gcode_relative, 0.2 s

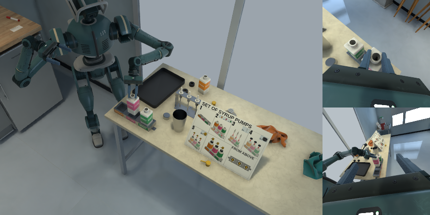R 320 -211 444, 64 73 -23, 75 -67 -3, 110. L 525 105 200, 67 -35 -66, -47 -88 -1, 29. Base. Camera 1696 -224 1420, -62 27 -74, 39 92 1

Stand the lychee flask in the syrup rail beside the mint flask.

T2 G91 G1 X-0.6 Y-0.7 Z-10.1 A0.0 B0.0 C-1.0 S23.0
